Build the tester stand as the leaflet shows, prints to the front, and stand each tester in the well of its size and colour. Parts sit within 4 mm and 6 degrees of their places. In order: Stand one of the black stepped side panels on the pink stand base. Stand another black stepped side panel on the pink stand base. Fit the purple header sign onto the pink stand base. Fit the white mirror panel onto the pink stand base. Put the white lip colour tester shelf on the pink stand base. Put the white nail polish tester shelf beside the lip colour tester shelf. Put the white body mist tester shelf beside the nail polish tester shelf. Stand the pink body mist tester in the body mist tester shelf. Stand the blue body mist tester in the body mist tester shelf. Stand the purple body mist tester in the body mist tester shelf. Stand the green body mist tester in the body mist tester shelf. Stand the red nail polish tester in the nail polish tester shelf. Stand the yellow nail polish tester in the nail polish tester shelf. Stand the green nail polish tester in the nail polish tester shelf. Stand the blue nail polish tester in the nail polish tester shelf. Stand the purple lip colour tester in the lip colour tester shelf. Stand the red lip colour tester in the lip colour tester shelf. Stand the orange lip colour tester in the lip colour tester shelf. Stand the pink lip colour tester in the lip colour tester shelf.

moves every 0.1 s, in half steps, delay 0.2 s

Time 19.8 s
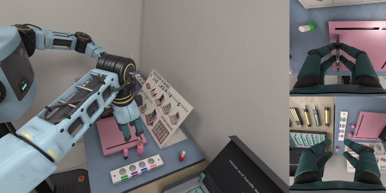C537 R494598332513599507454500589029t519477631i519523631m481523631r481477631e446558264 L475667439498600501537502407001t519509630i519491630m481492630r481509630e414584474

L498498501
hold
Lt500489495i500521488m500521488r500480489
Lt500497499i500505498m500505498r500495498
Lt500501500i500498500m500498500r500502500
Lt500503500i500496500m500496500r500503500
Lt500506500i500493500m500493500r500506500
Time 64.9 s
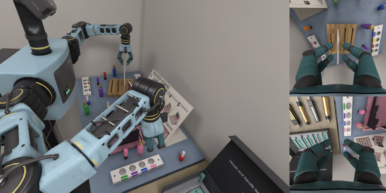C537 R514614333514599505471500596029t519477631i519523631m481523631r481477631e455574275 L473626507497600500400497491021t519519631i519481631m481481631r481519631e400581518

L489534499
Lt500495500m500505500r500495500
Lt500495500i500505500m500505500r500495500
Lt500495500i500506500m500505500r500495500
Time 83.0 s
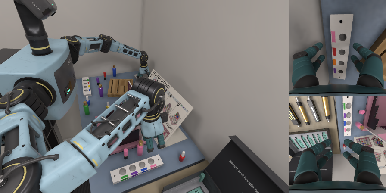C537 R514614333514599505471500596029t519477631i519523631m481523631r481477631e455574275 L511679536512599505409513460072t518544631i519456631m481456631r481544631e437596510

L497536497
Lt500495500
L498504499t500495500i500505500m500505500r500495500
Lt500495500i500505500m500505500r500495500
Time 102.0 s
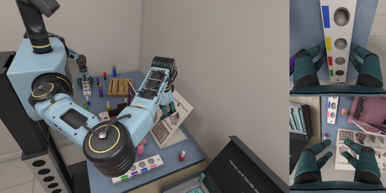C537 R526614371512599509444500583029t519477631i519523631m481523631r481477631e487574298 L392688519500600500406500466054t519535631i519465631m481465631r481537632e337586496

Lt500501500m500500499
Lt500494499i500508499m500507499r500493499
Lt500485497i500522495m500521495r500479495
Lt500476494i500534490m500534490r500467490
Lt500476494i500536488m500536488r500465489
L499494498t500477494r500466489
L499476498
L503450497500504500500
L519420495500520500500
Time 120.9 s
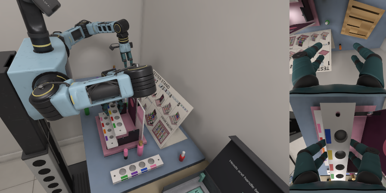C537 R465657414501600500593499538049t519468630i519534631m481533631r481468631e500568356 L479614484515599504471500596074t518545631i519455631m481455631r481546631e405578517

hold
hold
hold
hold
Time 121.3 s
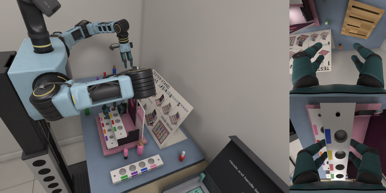C537 R466663415501600500592499538049t519468630i519534631m481533631r481468631e500571357 L479614484515599504471500596074t518545631i519455631m481455631r481546631e405578517

R499498498
R501498496
hold
hold
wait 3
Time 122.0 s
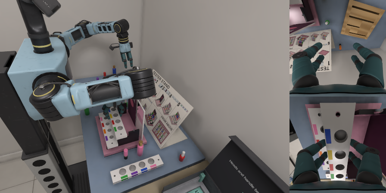C537 R466663414501600500592499538049t519468630i519534631m481533631r481468631e500571357 L479614485515599504471500596074t518545631i519455631m481455631r481546631e405578517

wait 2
R500498500
R501500504501498496500
R503504505
R506506507
R507506504
R507508502499500498500
R504510499
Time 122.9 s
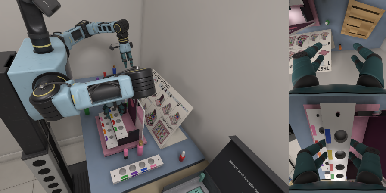C537 R467664416502600500592498539049t519468630i519534631m481533631r481468631e500571358 L479614485515599504471500596074t518545631i519455631m481455631r481546631e405578517

R499510498
R499510498
R499512498
R499512498
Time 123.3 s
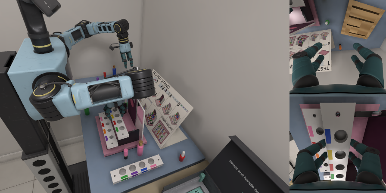C537 R468665416503600500592497539049t519468630i519534631m481533631r481468631e500572359 L479614484515599504471500596074t518545631i519455631m481455631r481546631e405578517

R499514498
R499512498
R499512496
R497510497
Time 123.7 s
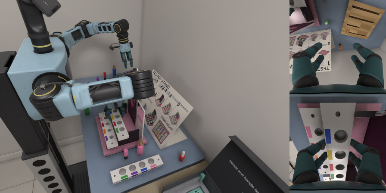C537 R468668416503600500592497539049t519468630i519534631m481533631r481468631e500574360 L479614485515599504471500596074t518545631i519455631m481455631r481546631e405578517

hold
L499500496
hold
hold
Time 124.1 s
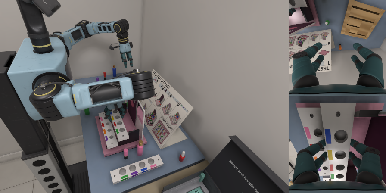C537 R468669416503600500592498539049t519468630i519534631m481534631r481468631e500575360 L479614484515599504471500596074t518545631i519455631m481455631r481546631e405578517

hold
R499500498500500500500
hold
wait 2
R499500498500500500500
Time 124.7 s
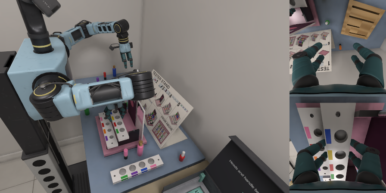C537 R468669416502600500592498539049t519468630i519534631m481534631r481468631e500575360 L479615484515599504471500596074t518545631i519455631m481455631r481546631e405579517

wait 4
Rt500511498i500481496m500481496r500518496
Rt499500500i500500499m500501500r500501500
Rt500498500i500502500m500502500r500498500
Rt500496500i500504500m500504500r500496500
Rt500492500i500507500m500507500r500492500
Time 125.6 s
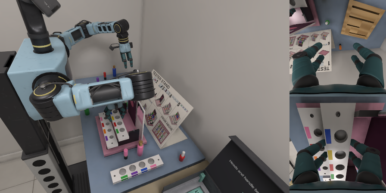C537 R468669416502600500592499539052t518467630i519535631m481535631r481467631e500575360 L479614484515599504471500596074t518545631i519455631m481455631r481546631e405578517

Rt500492500i500507500m500507500r500492500
Rt500495500i500504500m500504500r500495500
Ri500501500m500501500
R497486497t500500501
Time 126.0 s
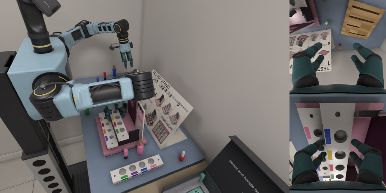C537 R468669416502600500592498539066t518459630i519541631m481541631r481460631e500575360 L479614484515599504471500596074t518545631i519455631m481455631r481546631e405578517

R497466497501500498500
R500438494
R507416486
R519398470500496500500t500512500i500488500m500488500r500512500
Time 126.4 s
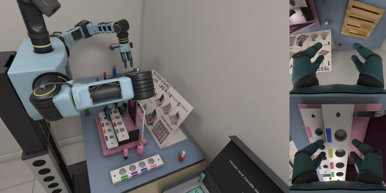C537 R468666416503600500592498539067t518458631i519542631m481542631r481459631e500574359 L479614484515599504471500596074t518545631i519455631m481455631r481546631e405578517

R534386450498492501500t500511500e497438410
R547380429498484501500t500511500i500488500m500488500r500512500e491440382
R556378417498476501500t500504500i500493500m500493500r500507500e482450364
R562384407498466501500t500507498i500491498m500491498r500509498e473468352
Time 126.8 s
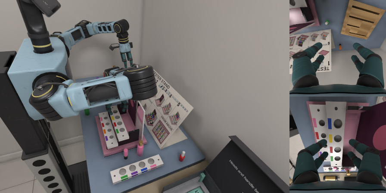C537 R473646410503600501590497543046t518469631i519532631m481532631r481469631e500562344 L479615484515599504471501596074t518545631i519455631m481455631r481546631e405578517

R564390398498456501500t500505500i500496500m500495500r500505500e462486349
R566400391496442501500t500504499i500495499m500495499r500505499e454504351
R569408386496430501500t500511498i500484496m500483496r500516496e446520359
R568422383496420501500t500503499i500495499m500495499r500505499e441532373
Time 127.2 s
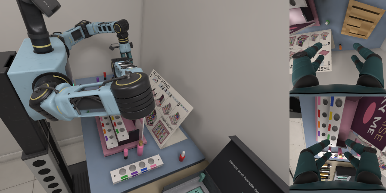C537 R482629396503600502581497559034t518475631i519525630m481525631r481475630e496558325 L479614484515599504471501596074t518545631i519455631m481455631r481546631e405579517

R566434381496416501500t500509498i500487497m500487497r500513497
R562454384496412501500t500495501i500507502m500508502r500492502 L498498499
R558476385496410501500
R555510388496410499500t500494502i500509503
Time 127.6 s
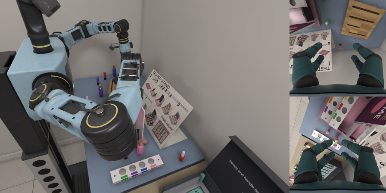C537 R495616375501600503541497591016t518482629i519515628m481514629r481486629e484565297 L479614484515599504471500596074t518545631i519455631m481455631r481546631e405578517

R550548392496414499500
R540586402494424500500
R528618418496438499500
R514640436496454499500
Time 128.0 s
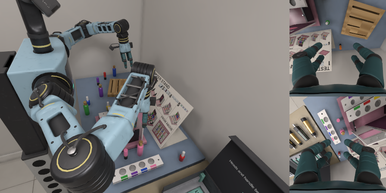C537 R504619359500600503497497600031t518476631i519523631m481523631r481477631e476573288 L479614484515599504471500596074t518545631i519455631m481455631r481546631e405578517

R504652453498466499500
R497658466498476499500
R495660472497480497500
R491652475497484497500
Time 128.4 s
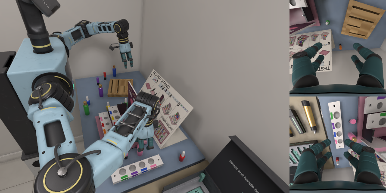C537 R507642349499600501471499596031t518476631i519524631m481524631r481476631e469582282 L479614484515599504471500596074t518545631i519455631m481455631r481546631e405578517

R490638480499488498500
R492614486499492498500
R493586489
R495556495
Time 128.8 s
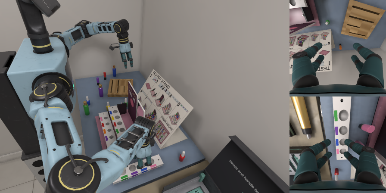C537 R506667345499600500463500593031t518476631i519524631m481524631r481476631e469584283 L479614484515599504471500596074t518545631i519455631m481455631r481546631e405578517

hold
R496512499
hold
R498500499
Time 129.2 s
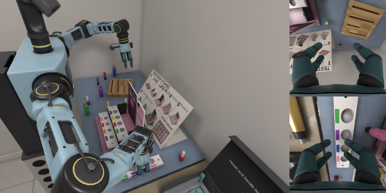C537 R506676344500600500462500592031t518476631i519524631m481524631r481476631e472586285 L479614484515599504471500596074t518545631i519455631m481455631r481546631e405578517

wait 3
R498500501
R499500502
hold
hold
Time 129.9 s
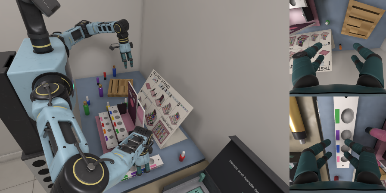C537 R506677344500600500462500592031t518476631i519524631m481524631r481476631e472586285 L479614484515599504471500596074t518545631i519455631m481455631r481546631e405578517

hold
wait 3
R498522501500498500500
R499542502
R499556502
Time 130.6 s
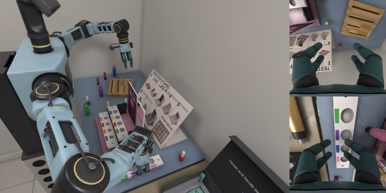C537 R506677344500600500462500592031t518476631i519524631m481524631r481476631e473586285 L479614484515599504471500596074t518545631i519455631m481455631r481546631e405578517

R499554502502498499500t500505500i500495500m500496501r500504501
R498536501
R496518501t500505500i500494500m500495500r500504500
R496504499500500500500t500505500i500494500m500494500r500505500
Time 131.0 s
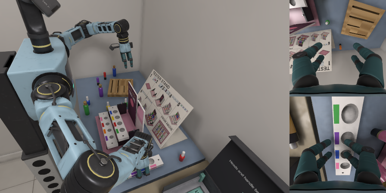C537 R506686345500600500460500592025t518479631i519521631m481522631r481478631e477588289 L479614484514599504471500596074t518545631i519455631m481455631r481546631e405578517

Rt500505500i500495500m500494500r500506500
Rt500505500i500494500m500494500
Rt500501500i500494500m500494500r500505500
Rt500499500i500499500m500494500
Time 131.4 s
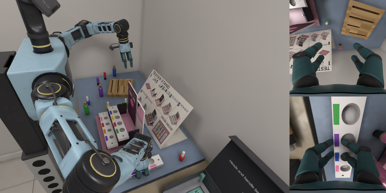C537 R506687345500600500460500592016t518484631i519516631m481516631r481483631e477588289 L479614484515599504471500596074t518545631i519455631m481455631r481546631e405578517

Rt500506498i500492497m500492497r500508497
Rt500515494i500480491m500481491r500520491
R500500500t500522489i500470482m500471482r500531482
Rt500522489i500468481m500469481r500533481
R498494501m500469481r500532481
R498476501500502500500
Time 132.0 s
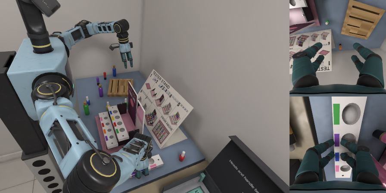C537 R506687345500600500460500592010t518486630i519513631m481513631r481486631e477588289 L479614484515599504471500596074t518545631i519455631m481455631r481546631e405578517

R499450502500504500500
R502420508500518500500i500469481
R504394514500534500500
R504374524500552500500
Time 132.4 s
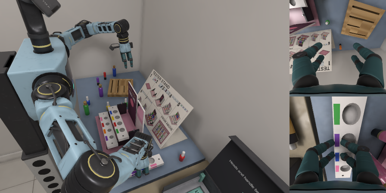C537 R506684345500600500461500592010t518486630i519513631m481513631r481486631e476587288 L479614484514599504471500596074t518545631i519455631m481455631r481546631e405578517

R501364535500566500500
R493364550500576500500
R481374561501582502500
R468388575501584502500
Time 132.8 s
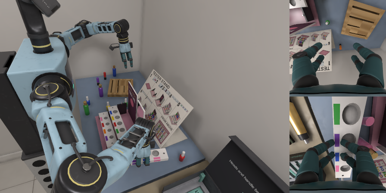C537 R507662349500600501491500600010t518486630i519513631m481513631r481486631e472584285 L479614484514599504471500596074t518545631i519455631m481455631r481546631e405578517

R456402584501584502500
R443418596501584502500
R433430605500584500500
R427442613500584500500e579462589
